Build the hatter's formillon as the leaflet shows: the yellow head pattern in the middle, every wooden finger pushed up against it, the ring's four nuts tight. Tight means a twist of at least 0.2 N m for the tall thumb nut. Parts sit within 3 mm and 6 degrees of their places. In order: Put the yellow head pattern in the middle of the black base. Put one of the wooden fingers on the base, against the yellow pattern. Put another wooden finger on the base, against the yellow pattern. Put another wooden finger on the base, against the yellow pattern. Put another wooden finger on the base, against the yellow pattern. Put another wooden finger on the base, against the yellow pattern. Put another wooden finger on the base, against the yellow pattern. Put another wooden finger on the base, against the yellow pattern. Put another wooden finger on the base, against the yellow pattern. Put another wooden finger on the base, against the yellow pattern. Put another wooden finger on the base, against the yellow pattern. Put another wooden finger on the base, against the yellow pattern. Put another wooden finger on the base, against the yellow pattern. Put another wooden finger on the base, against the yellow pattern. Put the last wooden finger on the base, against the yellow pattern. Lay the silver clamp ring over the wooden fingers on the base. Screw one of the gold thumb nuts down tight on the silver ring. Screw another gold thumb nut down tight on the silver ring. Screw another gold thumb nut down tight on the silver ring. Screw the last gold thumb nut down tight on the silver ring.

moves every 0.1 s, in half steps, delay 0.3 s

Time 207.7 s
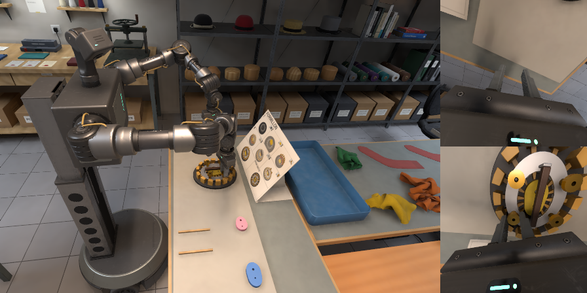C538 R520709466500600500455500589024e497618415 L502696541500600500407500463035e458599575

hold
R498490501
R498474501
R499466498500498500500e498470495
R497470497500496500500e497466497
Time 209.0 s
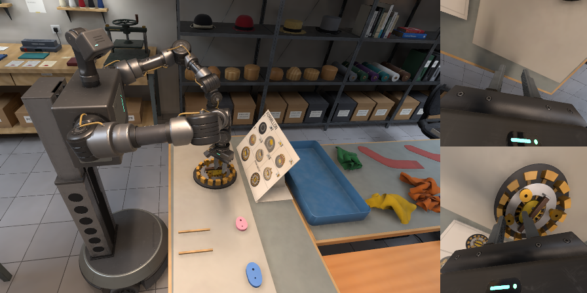C538 R513702465500600500410500543035e496607412 L502696541500600500407500463035e458599575

R469500494500424500500
R478500495500446500500e496484502
R488500497500470500500
R495498498498488501500
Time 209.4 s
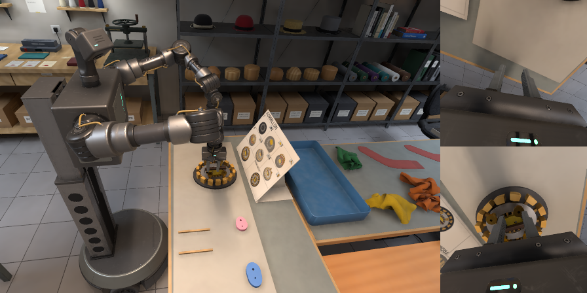C538 R505702463500600500402500478035e495603410 L502696541500600500407500463035e458599575

hold
R501500502500500500500
hold
R500510500
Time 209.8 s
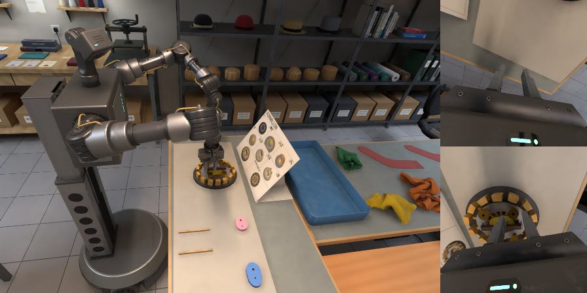C538 R503702463500600499406500465035e495602411 L502696541500600500407500463035e458599575

R500530500
R500538500
R500530500
R500516500500500500481
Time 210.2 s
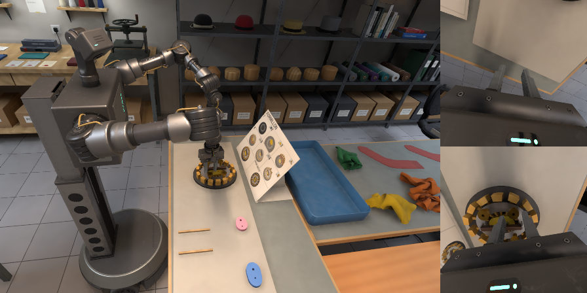C538 R503705463500600500406500465035e495604411 L502696541500600500407500463035e458599575

hold
hold
hold
hold
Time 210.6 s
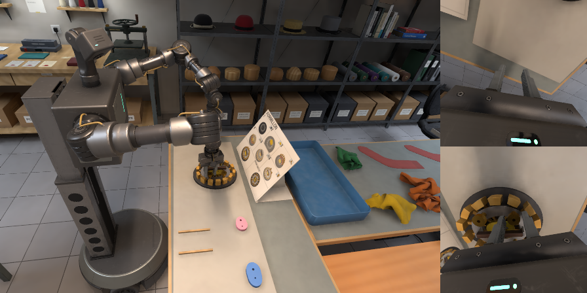C538 R503709463500600500406500465035e496607412 L502696541500600500407500463035e458599575

hold
R500500500500526500500
R500500500500572500500
R500500500500606500500e503518492
R500500500500618500500
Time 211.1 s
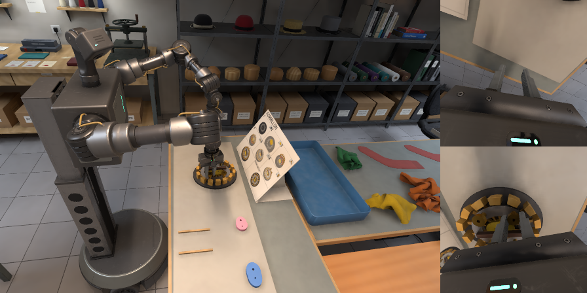C538 R503709463500600500406500467025e496608412 L502696541500600500407500463035e458599575

R500500500500620500500
R500500500500618500500e503522492
R500500500500592500500
R500500500500546500500
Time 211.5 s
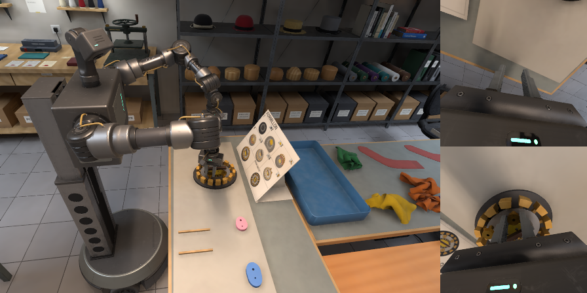C538 R503709463500600500409500541025e497612409 L502696541500600500407500463035e458599575

hold
R500500500
hold
hold
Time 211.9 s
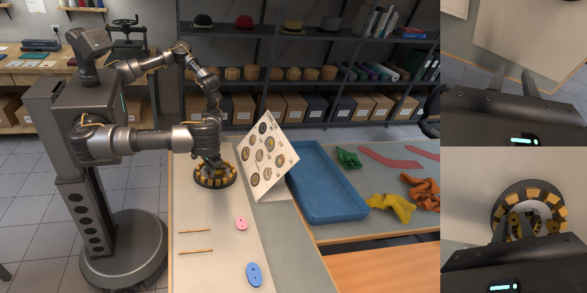C538 R503709463500600500441500581024e497614409 L502696541500600500407500463035e458599575

R500500500500502500511
hold
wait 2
R500492500
R500476500
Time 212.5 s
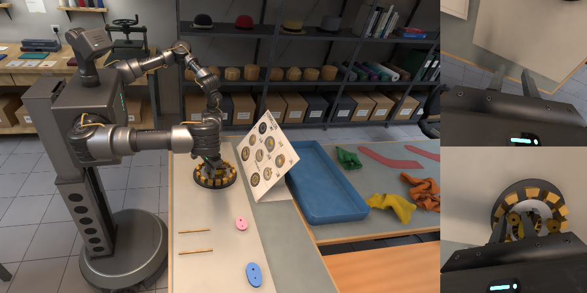C538 R503709463500600500442500582035e497615409 L502696541500600500407500463035e458599575

R500466500500498500500
R499468503500494500500
R507478515500480500500
R518490534500456500500e496484539
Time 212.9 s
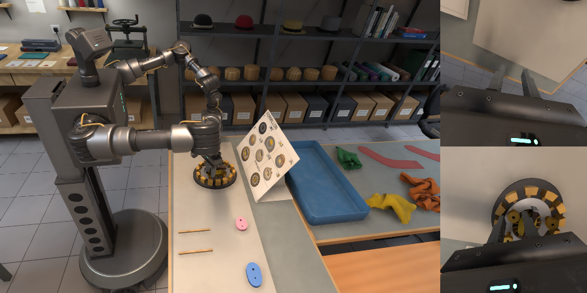C538 R504705463500600500442500581035e497612408 L502696541500600500407500463035e458599575

R528498551500430500500e493484562
R535500567500410500500e489482577
R538498573500400500500
R538498573500400500500
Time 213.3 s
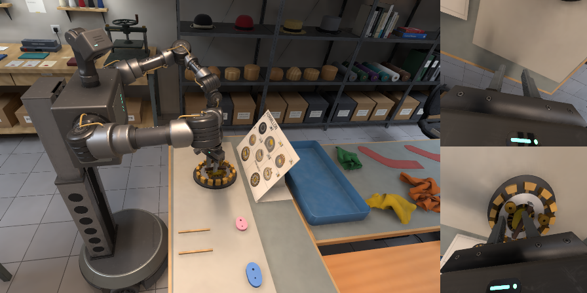C538 R507703470500600500419500559035e496608415 L502696541500600500407500463035e458599575

R533500562502414499500
R524500542502438499500
R515500524501464497500
R506500508501486497500
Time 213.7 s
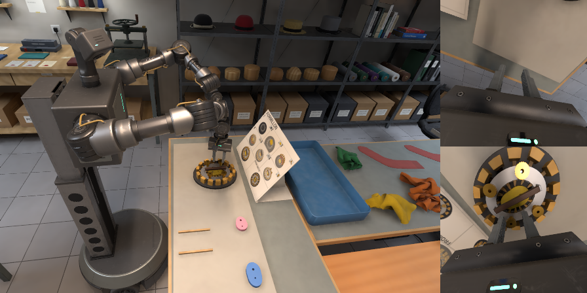C538 R515702486499600500401499488035e492606433 L502696541500600500407500463035e458599575

hold
R500498500500500500500
hold
R500500500
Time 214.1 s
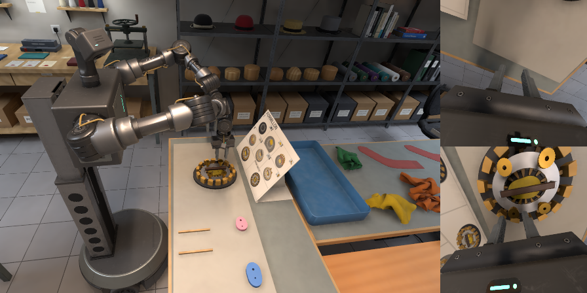C538 R517702488500600500403500477035e491606437 L502696541500600500407500463035e458599575

R499510498
R499528498
R500536500
R500530500
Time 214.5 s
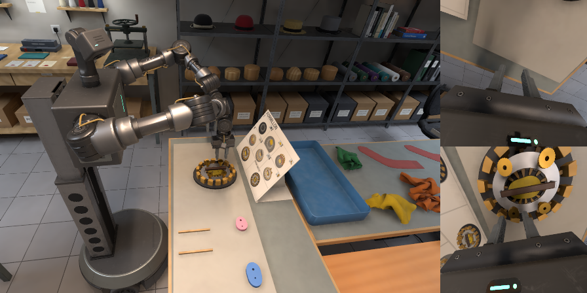C538 R517703488500600500403500477035e491607438 L502696541500600500407500463035e458599575

R500516500500500500481
R498508501
hold
hold
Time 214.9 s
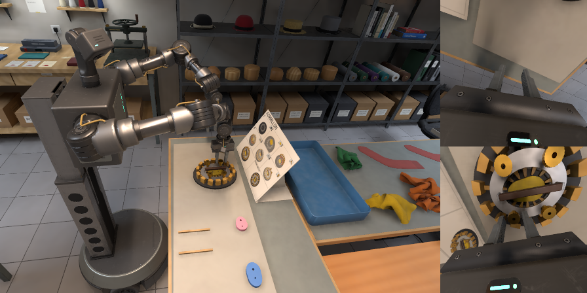C538 R517709488500600500403500477031e491611438 L502696541500600500407500463035e458599575

R500500500500522500500e500500500
R500500500500568500500
R500500500500604500500
R499500498500616500500
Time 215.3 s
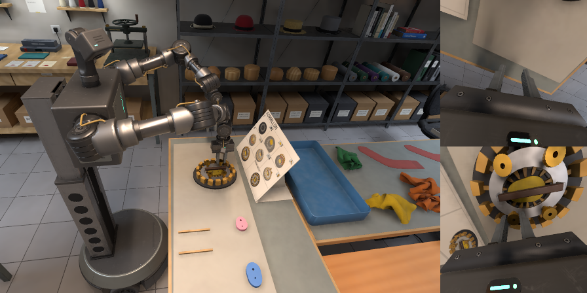C538 R517709488500600500401500489025e491611438 L502696541500600500407500463035e458599575

R499500498500618500500e505524491
R500500500500618500500
R500500500500596500500
R500500500500552500500
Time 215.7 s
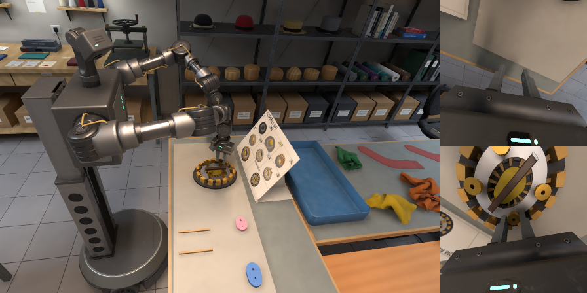C538 R517709488500600500419500559026e493617436 L502696541500600500407500463035e458599575

hold
hold
hold
hold
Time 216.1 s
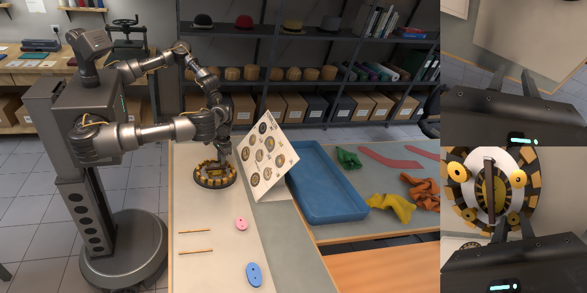C538 R517709488500600500452500588025e493620436 L502696541500600500407500463035e458599575

hold
R500500500500500500510
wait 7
R497498499
R497480499e499476498
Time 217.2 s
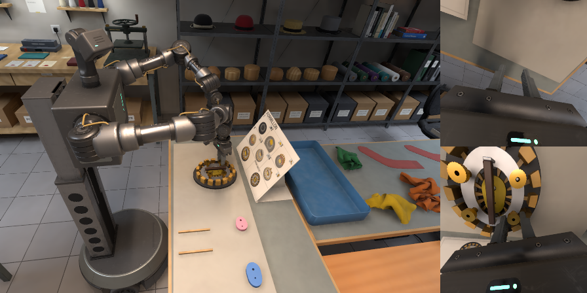C538 R517709488500600500452500588035e493620436 L502696541500600500407500463035e458599575

R500458500e497456499
R501440497e497448493
R501436488e498452486
R512456459e506466460
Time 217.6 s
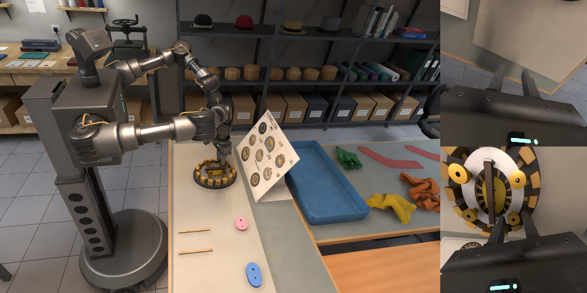C538 R517706488500600500452500588035e493615435 L502696541500600500407500463035e458599575

R520482429e513482432
R530498398e516490409
R537502378
R538500371
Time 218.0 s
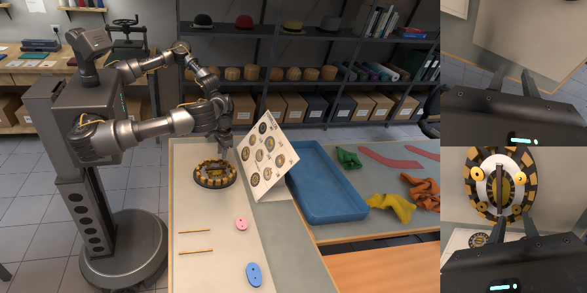C538 R519696480500600500452500588035e494608427 L502696541500600500407500463035e458599575

R536498372
R534498377e495492408
R532500382e491490418
R526500411
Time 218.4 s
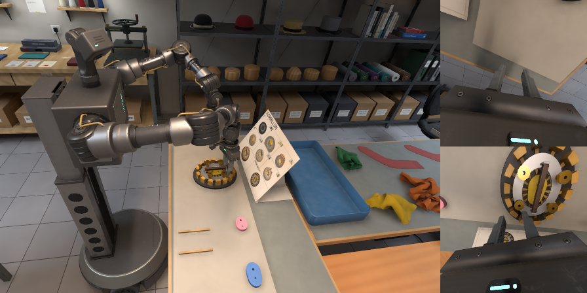C538 R527696453500600500452500588035e496607404 L502696541500600500407500463035e458599575

R517500442
R509500472
hold
hold
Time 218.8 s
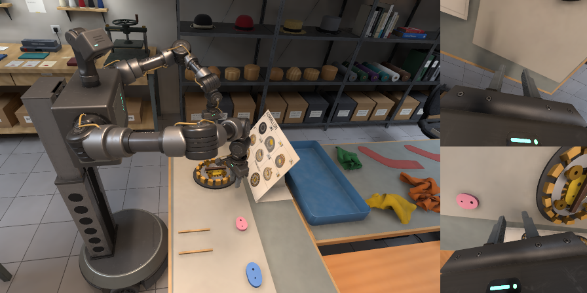C538 R532696435500600500452500588035e494606390 L502696541500600500407500463035e458599575

R498500501
hold
hold
hold
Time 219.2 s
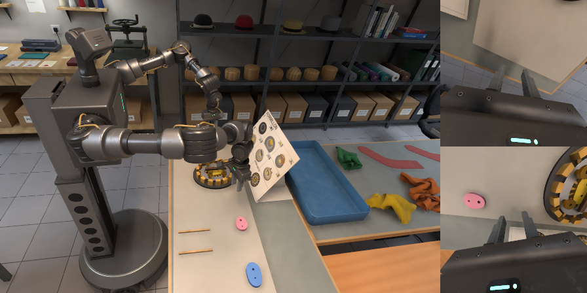C538 R533696433500600500452500588035e494606390 L502696541500600500407500463035e458599575

hold
hold
hold
hold
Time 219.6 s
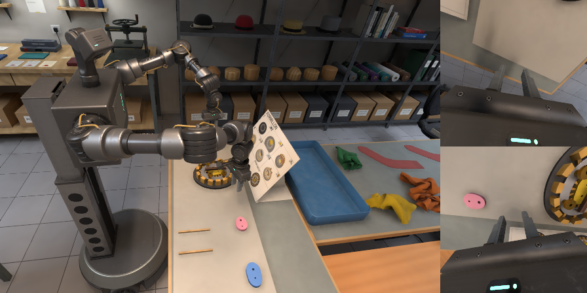C538 R533696432500600500452500588035e494606390 L502696541500600500407500463035e458599575

hold
hold
hold
hold
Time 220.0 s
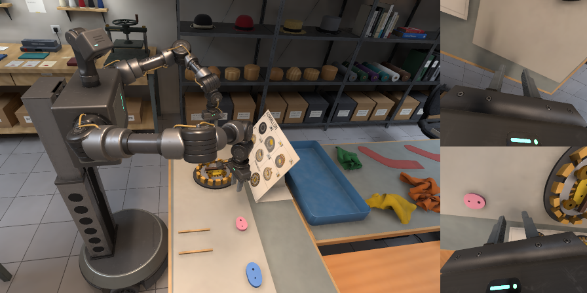C538 R533696432500600500452500588035e494606390 L502696541500600500407500463035e458599575

hold
hold
hold
hold
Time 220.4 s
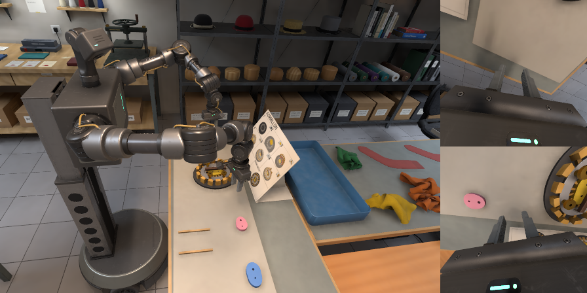C538 R533696432500600500452500588035e494606390 L502696541500600500407500463035e458599575

done
